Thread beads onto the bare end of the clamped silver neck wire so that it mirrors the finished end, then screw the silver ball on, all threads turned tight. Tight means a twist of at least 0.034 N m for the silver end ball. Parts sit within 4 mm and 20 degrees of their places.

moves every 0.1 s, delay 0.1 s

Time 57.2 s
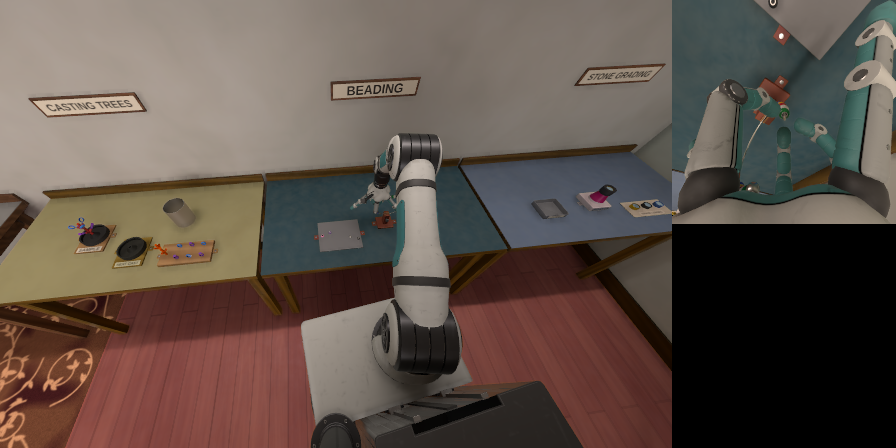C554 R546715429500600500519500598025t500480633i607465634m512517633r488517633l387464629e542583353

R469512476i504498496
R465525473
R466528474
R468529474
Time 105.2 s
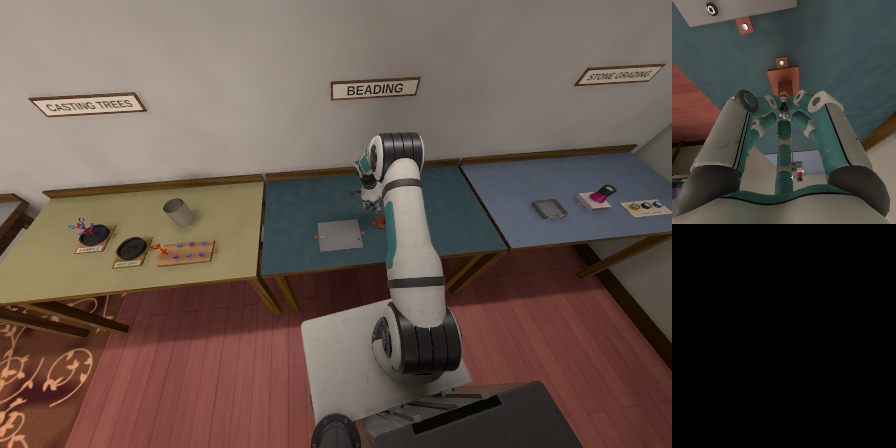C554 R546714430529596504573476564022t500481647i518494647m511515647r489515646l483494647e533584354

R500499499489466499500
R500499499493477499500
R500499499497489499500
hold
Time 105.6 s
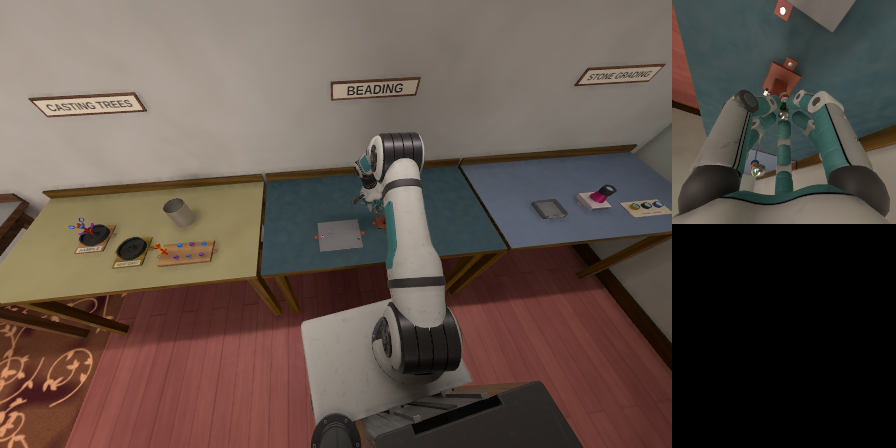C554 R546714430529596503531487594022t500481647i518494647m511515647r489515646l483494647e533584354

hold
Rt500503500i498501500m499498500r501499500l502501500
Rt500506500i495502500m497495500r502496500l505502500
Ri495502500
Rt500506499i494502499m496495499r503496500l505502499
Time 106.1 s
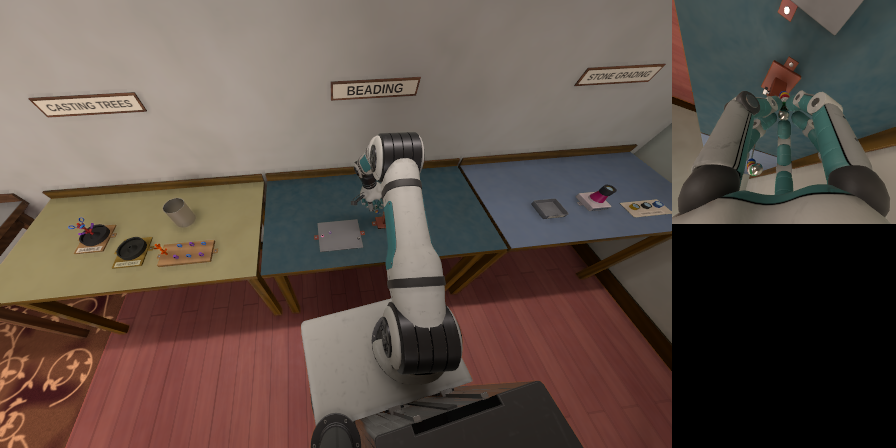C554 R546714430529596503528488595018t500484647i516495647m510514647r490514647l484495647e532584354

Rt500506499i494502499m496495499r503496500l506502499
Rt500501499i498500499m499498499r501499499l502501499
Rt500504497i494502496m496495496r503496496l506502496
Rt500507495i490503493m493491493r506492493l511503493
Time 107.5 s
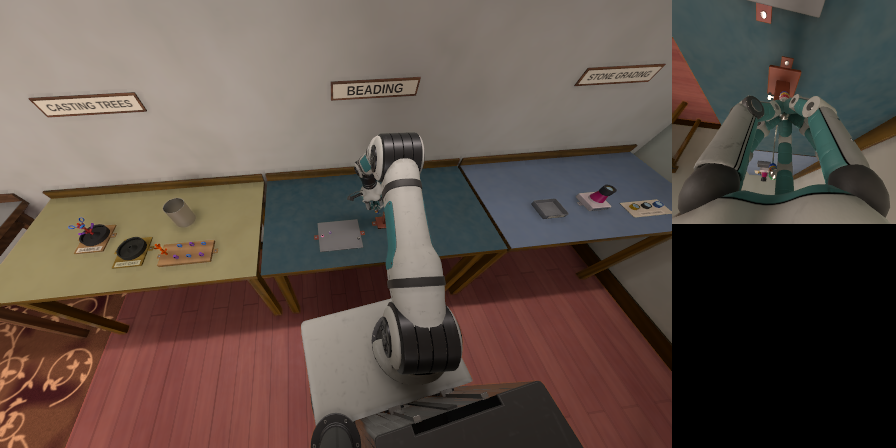C554 R546714430529596503563478574009t500488646i511495647m509509647r494512646l487498646e533584354

R501498499514546502500i491507493m490493493r502489494l512499494
R501499499514547501500i492508494m488495493l511498494
R501499499515547501500i493509495m487496494r499488495l512496494
R500498499515547502500i495511495m486498495r498487495l513494494
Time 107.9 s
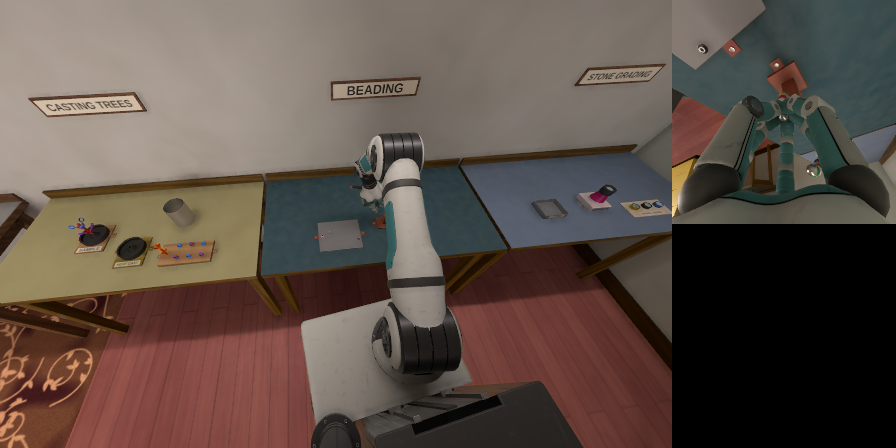C554 R546715430529596503595471511009t500488646i509493645m511507646r497513645l487500646e533584353

R500498498514547502500r496486495l513492494
R501498498514547502500
R501498498514546501500
R500498497512539501500
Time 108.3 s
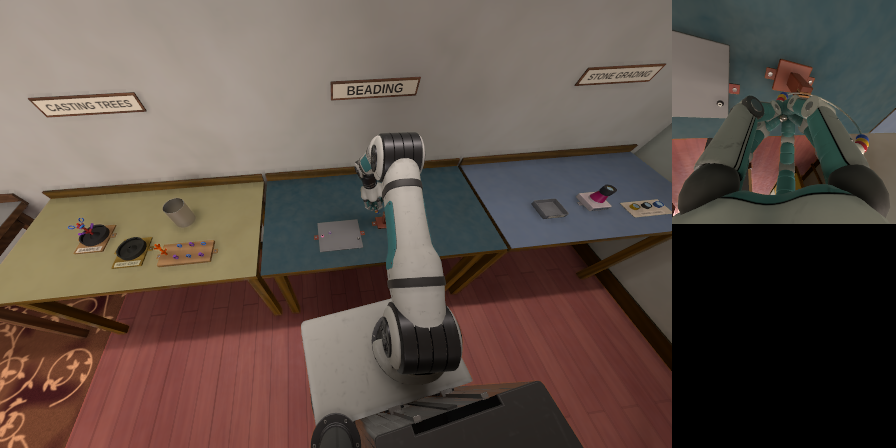C554 R546714430529596504579479442008t500489646i509494645m511504645r498513645l486499646e533584353

R499499497509530501500
R500499497505518501500
Ri493506495m488504497l515495493
Rt501508496m488503497
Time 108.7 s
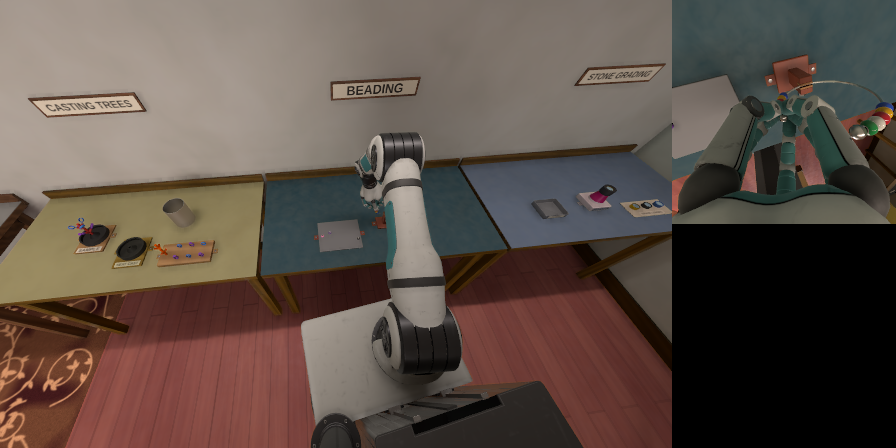C554 R546714430529596504553488416008t500489646i508493645m510504645r499514645l487494646e533584353

Rt500507496l513500493
R500499499500500500500i495507497m488500496
Rr494487496
hold
Ri493506495m490500497l514501493
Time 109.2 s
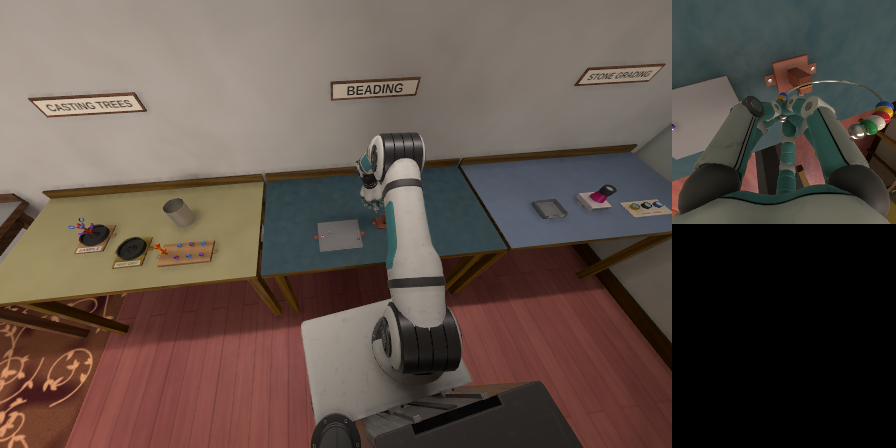C554 R546714430529596504553488416008t500488646i508494645m509507646r499513644l487494647e533584354

R500499499
Ri495506496m489499496
Ri493505495m490500497
Ri496506496m490499496r493486496
Ri496506497m493497497r495488497l514501493
Rt500502498i499503499m497499499r498495499l507501497
Rt500499500i502501500m502500500r498500500l500500501
Rt500498500i503501500m502501500r497500500l499500500
Rt500498500i503502500m502501500r496500500
Rt500498500i503501500m502501500r496500500l499499499
Rt500497500i503501500m501501500r497501500
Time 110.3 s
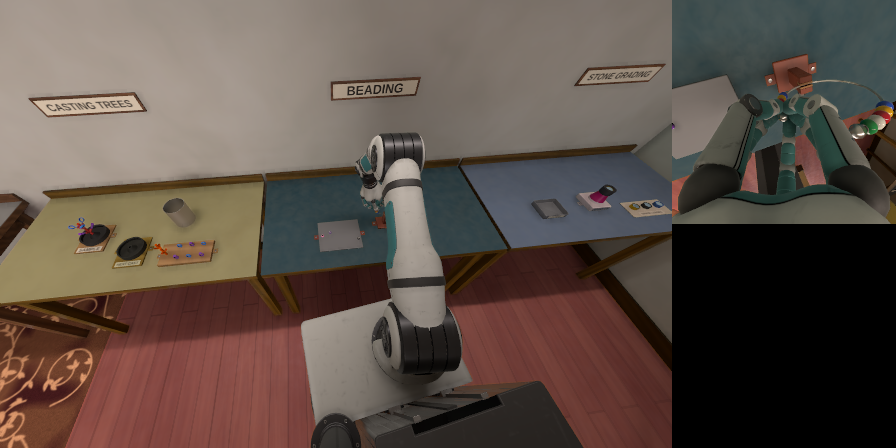C554 R546714430529596504553487416013t500486646i512495645m511509647r497515645l485495647e533584354

Rt500496500i504500500m502503499r497503500l496498499
Ri503499500r498503500l497498500
Rl498499500
Rt500499500i502499501m500503501r497499501
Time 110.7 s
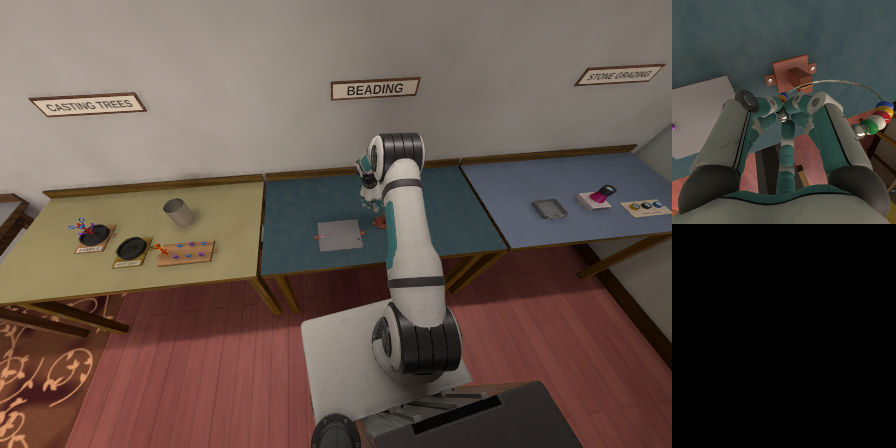C554 R546714430529596504553488416020t500482646i515494645m513512646r494518645l482493647e533584354

Ri502500501m499502501r496498501l500501500
Ri502500501m499502501
Rm499501500r497498501l500501500
Ri501500501
Rt500499501i502500501m500502500r498500501l499500500
R499496498t500495500i505499500m502504500r497504500l496499500
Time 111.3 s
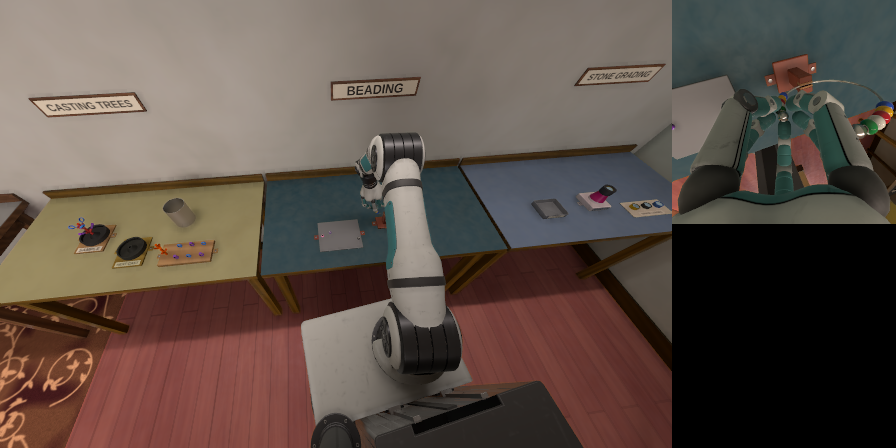C554 R546714430529596504553488416021t500482646i517494646m512514646r489515646l482494647e533584354

R497492497t500492500i508498500m504507500r495506500l492498500
R494484497t500490500i510496500m506509500r494509500l490497500
R493475497t500489500i511496500m507510500r493509500l489497500
R491466497t500489500i511496500m507510500r493510500l489496500
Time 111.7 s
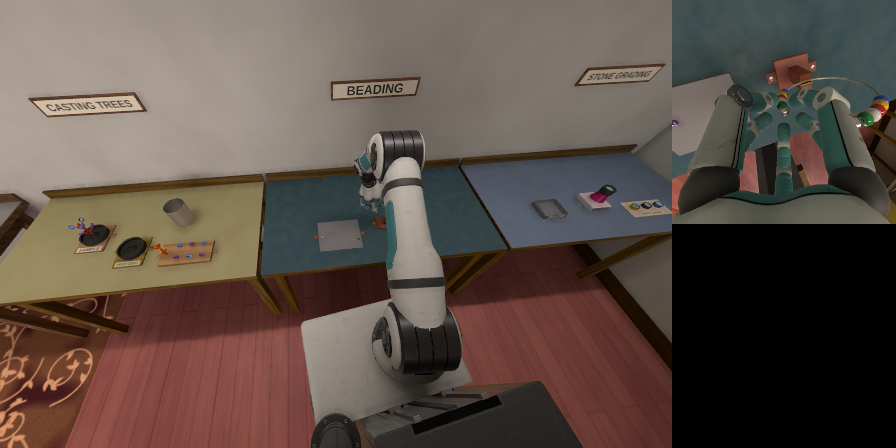C554 R545711430529596504553488416035t500474646i524492646m515520646r485520646l476492646e532581352

R488458498t500491500i509497500l491497500
R487456498
R488460497
R491467497r499501500
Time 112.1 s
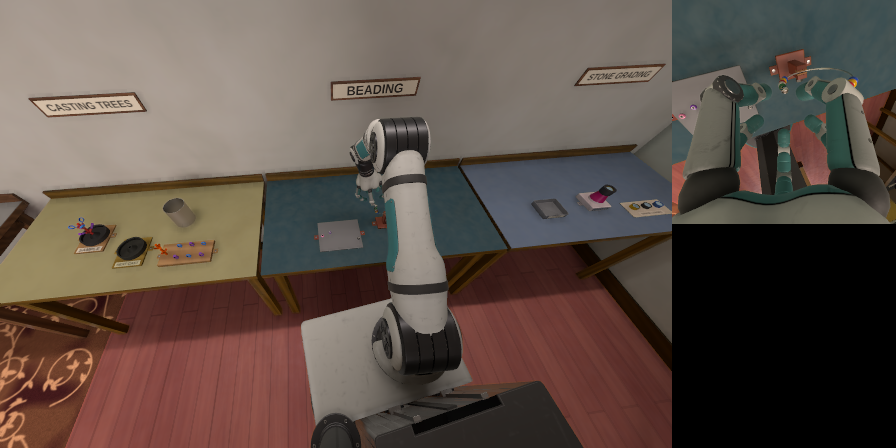C554 R540694429529596504553488416058t500463646i535489646m522529646r478529646l465489646e530571347

R493472499
R495480499
R497487499
R499493498
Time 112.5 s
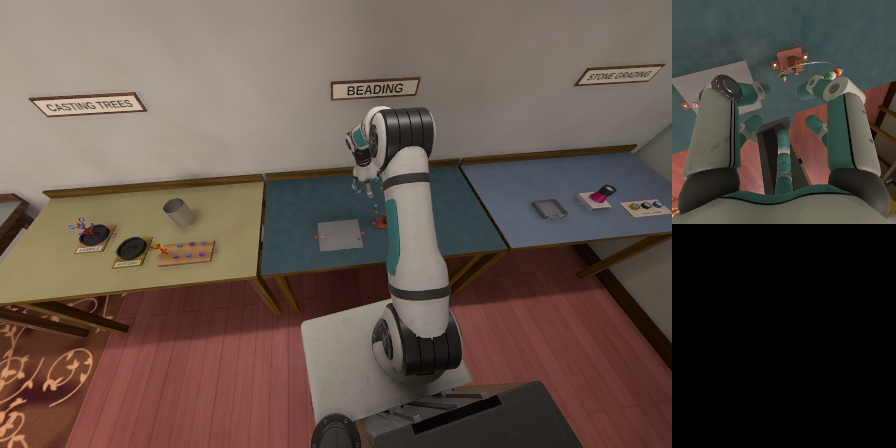C554 R536682429529596504553488416059t500462646i536488646m522530646r478530646l464488646e529564343

hold
hold
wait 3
R502499499
hold
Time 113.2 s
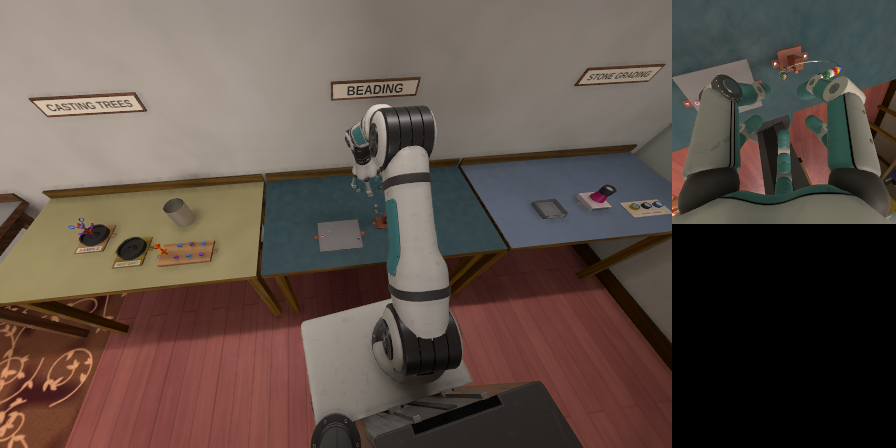C554 R536681428529596504553487416059t500462646i536488646m522530646r478530646l464488646e529564342

hold
hold
hold
hold
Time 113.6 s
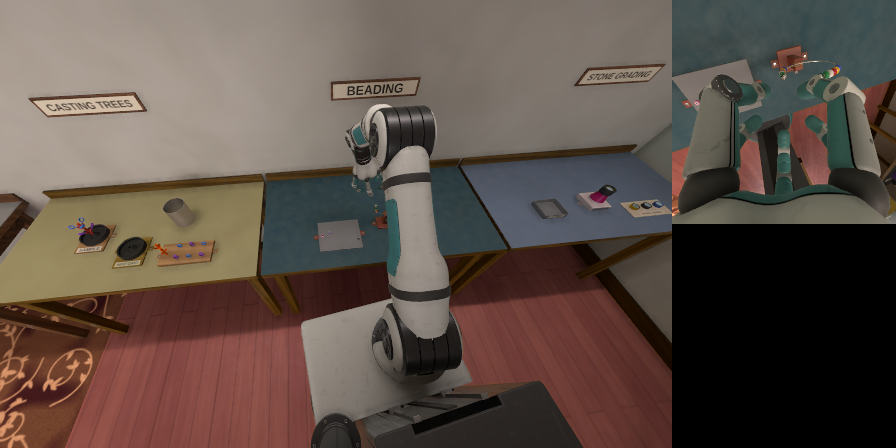C554 R536681428529596504553488416059t500462646i536488646m522530646r478530646l464488646e529564342

hold
hold
hold
hold
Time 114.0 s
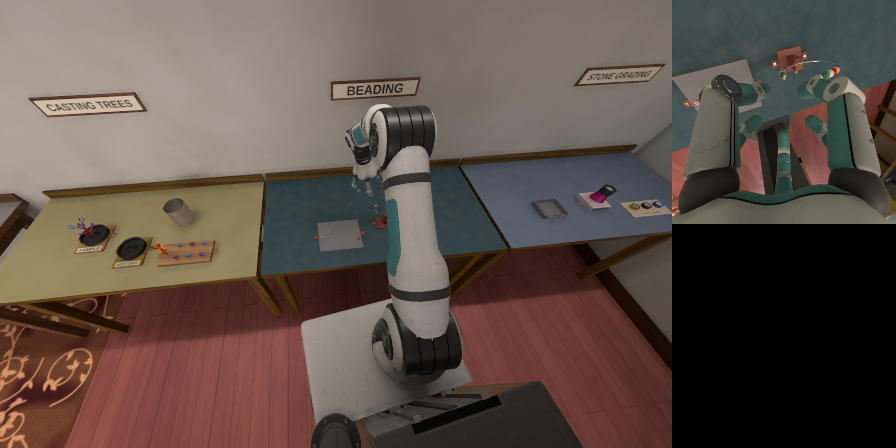C554 R536681428529596504553488416059t500462646i536488646m522530646r478530646l464488646e529564342

done
